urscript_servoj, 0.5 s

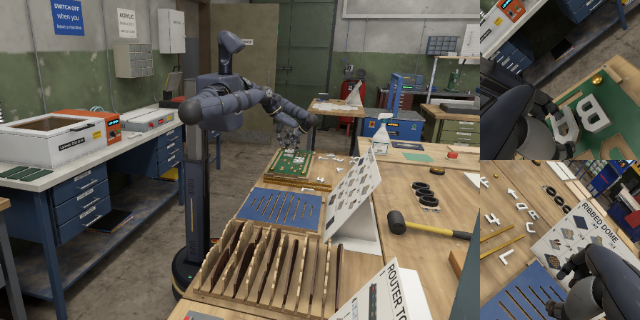R joints 82 86 -71 134 77 -67 34, 426 -290 271, 0 0 -100, 96 29 0, 19, tips 15 23 125, 15 71 125, 6 44 74, -10 40 66, -21 39 59. L joints 54 60 -73 98 94 -108 -140, 362 342 53, -2 0 -100, 100 2 -2, 22, tips 15 -20 124, 15 -70 125, 6 -45 63, -10 -42 56, -22 -42 51. Torso joints 780. Base. Camera 620 -1650 653, -27 91 -32, 96 29 2
servoj([1.4278, 1.4983, -1.2408, 2.3434, 1.3416, -1.1640, 0.6017]) # right
rq_move(203) # right
set_thumb([0.015, 0.023, 0.125]) # right
set_index([0.015, 0.071, 0.125]) # right
set_middle([0.006, 0.044, 0.074]) # right
set_ring([-0.010, 0.040, 0.066]) # right
set_little([-0.021, 0.039, 0.059]) # right
servoj([0.9359, 1.0414, -1.2705, 1.7138, 1.6492, -1.8857, -2.4354]) # left
rq_move(196) # left
set_thumb([0.015, -0.020, 0.124]) # left
set_index([0.015, -0.070, 0.125]) # left
set_middle([0.006, -0.045, 0.063]) # left
set_ring([-0.010, -0.042, 0.056]) # left
set_little([-0.022, -0.042, 0.051]) # left
set_torso([0.780])
set_base([0.000, 0.000, 0.0000])

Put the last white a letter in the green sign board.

set_thumb([0.015, 0.022, 0.124]) # right
servoj([0.9168, 1.0318, -1.2776, 1.7040, 1.6289, -1.8596, -2.4309]) # left
rq_move(237) # left
set_thumb([0.016, -0.029, 0.122]) # left
set_index([0.016, -0.061, 0.123]) # left
set_middle([0.006, -0.044, 0.062]) # left
set_ring([-0.010, -0.041, 0.057]) # left
set_little([-0.021, -0.041, 0.052]) # left
set_base([0.000, 0.000, 0.0002])
